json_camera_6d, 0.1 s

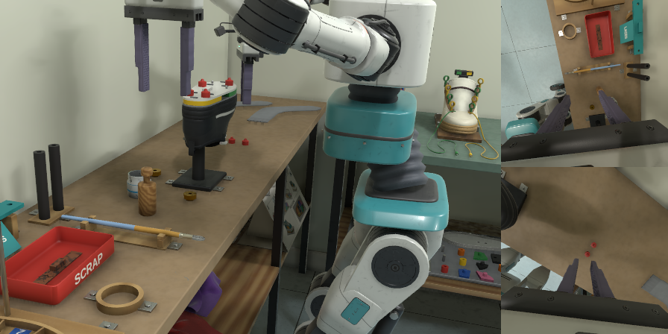R -14 -201 1641, -4 95 32, -15 -32 93, 30. L -155 -146 1004, -4 94 33, -96 -13 25, 70. Base. Camera 485, 4 -95 -32
{"right": {"position": [-0.014, -0.201, 1.641], "rotation": [-0.987, 0.011, -0.158, -0.153, -0.321, 0.935], "gripper": 0.030}, "left": {"position": [-0.155, -0.146, 1.004], "rotation": [-0.281, 0.302, -0.911, -0.959, -0.131, 0.253], "gripper": 0.070}, "base": [0.000, 0.000, 0.000]}

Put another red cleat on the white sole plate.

{"right": {"position": [-0.013, -0.146, 1.670], "rotation": [-0.902, 0.106, -0.419, -0.431, -0.307, 0.849], "gripper": 0.030}, "left": {"position": [-0.155, -0.145, 1.004], "rotation": [-0.282, 0.301, -0.911, -0.959, -0.131, 0.253], "gripper": 0.070}, "base": [0.000, 0.000, 0.000]}
